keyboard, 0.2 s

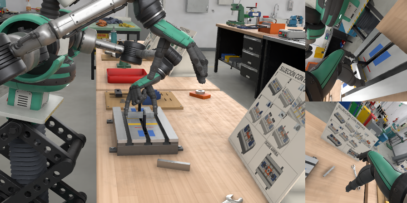R 62 179 860, 0 100 1, 100 0 1, 96, tips 15 -12 123, 21 106 124, 4 106 125, -13 107 122, -28 104 102. L -26 377 1198, 5 94 -35, 98 2 20, 58, tips 15 2 124, 16 -98 126, 7 -45 63, -10 -43 56, -22 -42 51. Base. Camera 437, 1 27 96, 100 -4 0

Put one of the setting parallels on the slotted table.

L> a1 f2 x15
